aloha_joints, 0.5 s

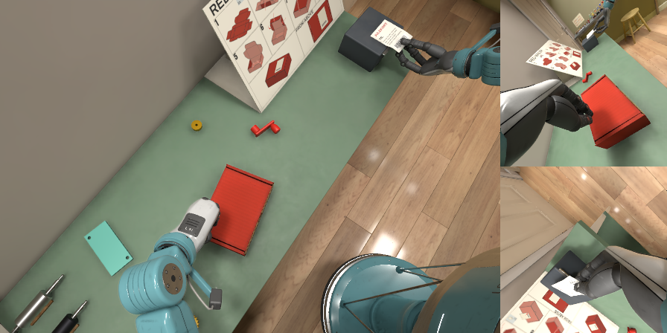R joints 109 88 -124 114 22 -27 -109, 560 -454 81, 100 2 1, 1 0 -100, 0, tips 15 40 124, 23 49 125, 4 53 125. L joints 82 42 -60 76 98 -69 -41, 614 203 113, 4 -8 -100, -39 92 -9, 0, tips 14 -42 124, 22 -51 126, 5 -51 125. Torso joints 220. Base. Camera 488 223 770, 21 -24 -95, -75 -66 0
[1.429, 0.733, -1.040, 1.325, 1.707, -1.207, -0.715, 0.00, 0.014, -0.042, 0.124, 0.022, -0.051, 0.126, 0.005, -0.051, 0.125, 1.900, 1.528, -2.165, 1.995, 0.378, -0.464, -1.895, 0.00, 0.015, 0.040, 0.124, 0.023, 0.049, 0.125, 0.004, 0.053, 0.125, 0.220, 0.000, 0.000, 0.000]

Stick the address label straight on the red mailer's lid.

[1.429, 0.733, -1.040, 1.324, 1.707, -1.207, -0.715, 0.00, 0.015, -0.045, 0.123, 0.021, -0.048, 0.124, 0.005, -0.052, 0.125, 1.951, 1.476, -2.057, 2.173, 0.579, -0.715, -2.009, 0.00, 0.017, 0.055, 0.119, 0.020, 0.039, 0.121, 0.005, 0.048, 0.122, 0.220, 0.000, 0.000, 0.000]
